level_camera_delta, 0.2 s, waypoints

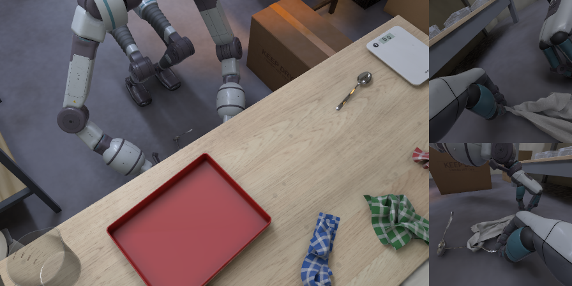R -170 1760 882, -2 84 54, 100 -1 4, 0, tips 14 53 151, 29 61 152, 5 65 153. L 41 1756 827, 0 100 0, 11 0 99, 0, tips 20 -47 154, 31 -64 156, 6 -54 151. Base. Camera 1790, 0 87 50, 100 0 0

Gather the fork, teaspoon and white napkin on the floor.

R500500500500500500500t513528488i500483491m501492496 L497501497t505465484i497526488m501504497 B500500500
